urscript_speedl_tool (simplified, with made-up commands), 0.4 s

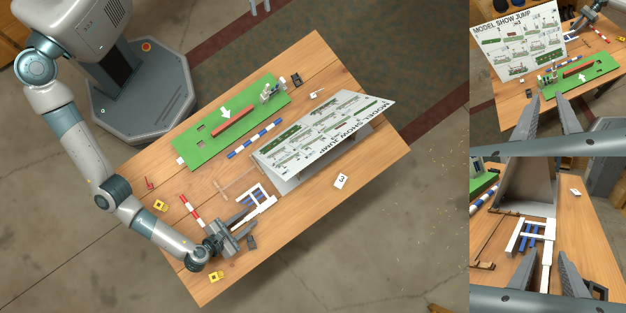R 58 1452 -7, 66 57 49, 59 0 -81, 41. L 82 1139 611, 20 77 -61, -95 0 -32, 31. Base. Camera 2292, 0 99 14, 100 -1 0

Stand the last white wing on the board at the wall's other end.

right: speedl(in_tool([0.001, 0.000, 0.001, -0.01, -0.01, -0.02]), a=5)
right: rq_move(253)
left: speedl(in_tool([0.000, 0.000, 0.000, 0.00, 0.00, 0.00]), a=5)
left: rq_move(193)
set_base([0.000, 0.000, 0.000])
